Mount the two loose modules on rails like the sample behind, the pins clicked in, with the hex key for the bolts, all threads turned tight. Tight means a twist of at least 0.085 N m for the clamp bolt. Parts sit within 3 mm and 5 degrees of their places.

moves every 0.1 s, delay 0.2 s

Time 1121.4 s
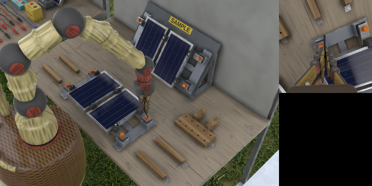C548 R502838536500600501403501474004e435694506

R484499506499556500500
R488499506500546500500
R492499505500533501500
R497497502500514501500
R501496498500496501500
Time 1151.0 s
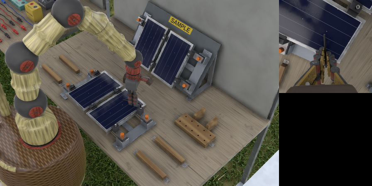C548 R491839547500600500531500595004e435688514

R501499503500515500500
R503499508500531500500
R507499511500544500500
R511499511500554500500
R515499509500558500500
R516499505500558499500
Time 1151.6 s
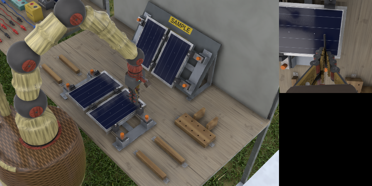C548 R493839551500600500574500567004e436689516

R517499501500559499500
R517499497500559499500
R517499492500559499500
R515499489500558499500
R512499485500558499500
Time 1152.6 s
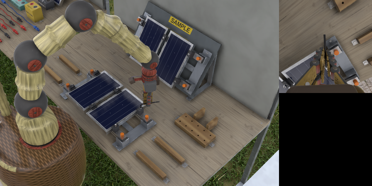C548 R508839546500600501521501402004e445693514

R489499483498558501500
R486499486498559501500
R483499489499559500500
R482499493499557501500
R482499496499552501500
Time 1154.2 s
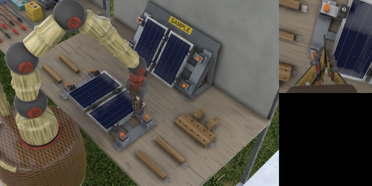C548 R495839536500600500412500548004e436687509

R502498497500490500500
R501497498
R499495499500499500500
R499494499500499500500
R500494498500496500500
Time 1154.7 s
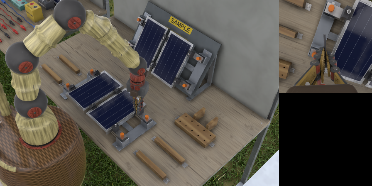C548 R495839536500600500408500540004e437687509

R501493499
R500491500
R498484500500496500500
R496478499500487500500
R492483496500470500500
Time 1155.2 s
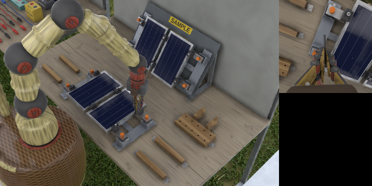C548 R495835536500600500407500537004e435686508

R489493493500455500500
R487499492500447501500
R487500492500444501500
R487499493501444500500
R486499492501444500500
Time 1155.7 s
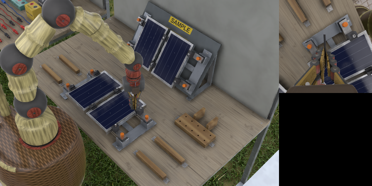C548 R491830533500600500403500477004e429682505

R486498492500444500500
R487499492500444500500
R488499492500444500500
R487499492500444501500
R486499492500444500500
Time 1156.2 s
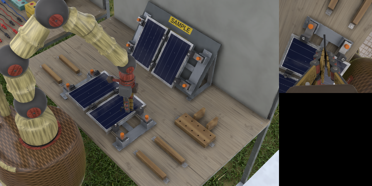C548 R484831529500600500482500402004e424680503

R486499492500444500500
R486499492500444500500
R487499492500444500500
R487499492500444500500
R486499492500444501500
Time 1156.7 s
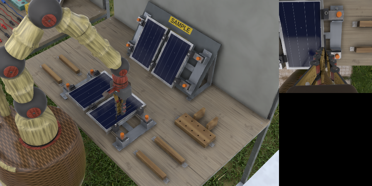C548 R477831526500600500570500428004e419679500

R487498492501444501500
R487499492501443500500
R487499492500443500500
R486499492500444500500
R487499493500444500500
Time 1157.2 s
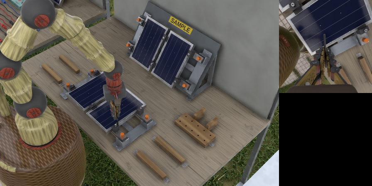C548 R470831521500600500593500536004e415677498

R487499493501444500500
R487499492501445500500
R487499492500449500500
R491502494500461500500
R494505496500475500500
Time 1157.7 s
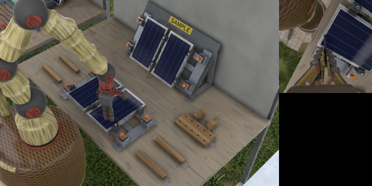C548 R463831517500600500517500599004e409676495

R497504498500488500500
hold
hold
hold
R499503499
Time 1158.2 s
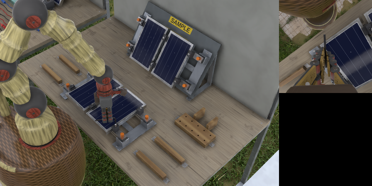C548 R461833516500600500485500599004e409676495

R499507498
R500508499
R501506499
R499504499
R499502499
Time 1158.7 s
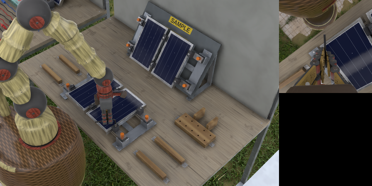C548 R461836516500600500485500599004e411677496

R499501499
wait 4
R499500499
hold
hold
R499499499
R499497499500501500500
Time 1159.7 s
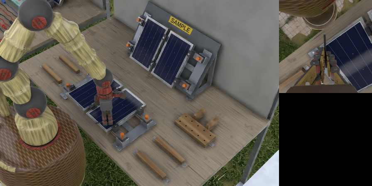C548 R461838516500600500485500599004e413678497

R499497501500507500500
R499498503500513500500
R500500503500511500500
R500501502501506500500
R500501501501504500500
R499501500500504500500
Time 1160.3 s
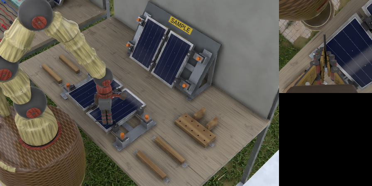C548 R461837517500600500498500600004e413678497

hold
hold
hold
R500499503500515500500
R501499508500531500500
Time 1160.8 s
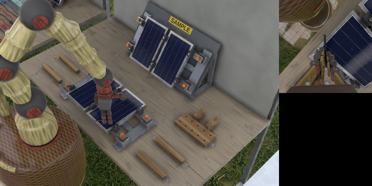C548 R461838518500600500503500600004e414678497

R504499512500544500500
R508499514500553500500
R512499513501557500500
R514499510501558500500
R516499506501558500500
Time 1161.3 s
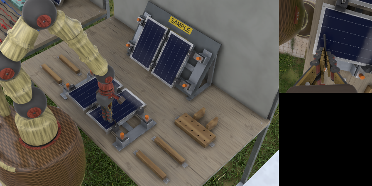C548 R462838523500600499561501580004e416679500

R518499502500558499500
R518499498500558499500
R517499494500558499500
R516499490500558499500
R514499487499558499500
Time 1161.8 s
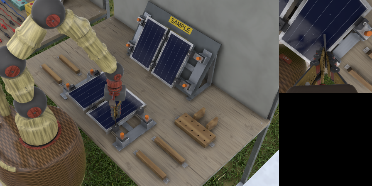C548 R471838527499600500599501483004e422681502

R510499484499557500500
R507499483499557500500
R503499481499558500500
R499499481499558500500
R495499481499557500500
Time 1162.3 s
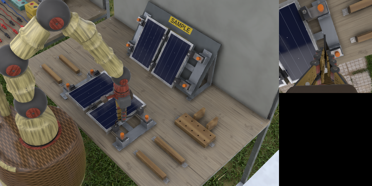C548 R478838520500600501531501405004e426681500

R492499482498557500500
R488499485498558501500
R486499487499558501500
R483499491499557501500
R482499494499557500500
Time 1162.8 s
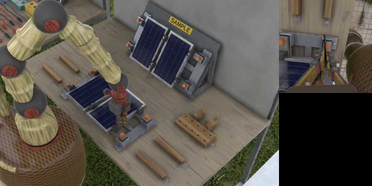C548 R476838511500600501429501429004e423680496

R481499498499558501500
R481499502500558501500
R483499506499557501500
R485499508500554501500
R489499509500545501500
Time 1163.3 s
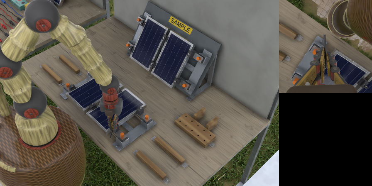C548 R467839509501600501404501529004e417678495

R492499507500534501500
R496498503
R500496498501498501500
R503495494501480501500
R506495491500467500500
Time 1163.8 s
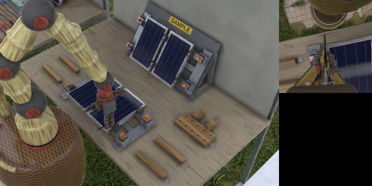C548 R462839513500600500447501585004e415678496

R510496490500457499500
R514496491500449499500
R516497494500444500500
R517498497500442500500
R518499501500442500500
